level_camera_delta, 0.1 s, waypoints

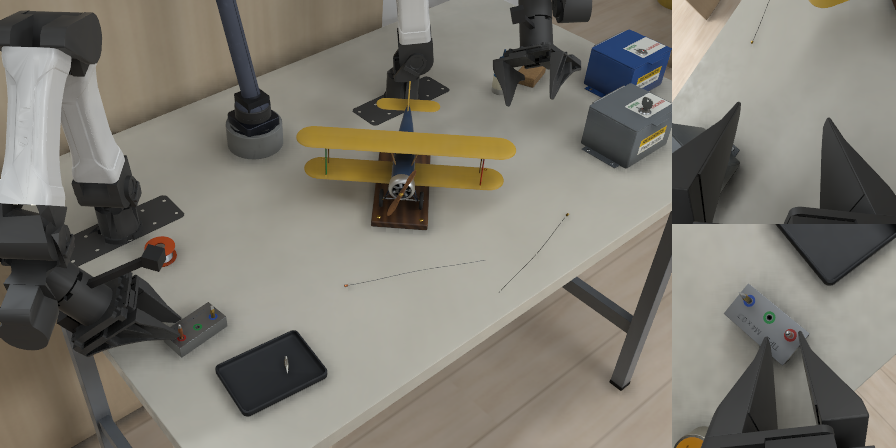R -219 823 729, 60 79 6, 9 1 -100, 26. L 328 757 1185, 1 68 -74, -83 42 37, 75. Camera 1665, 0 66 75, 100 0 0

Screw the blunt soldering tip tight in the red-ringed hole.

R504493490490456519500
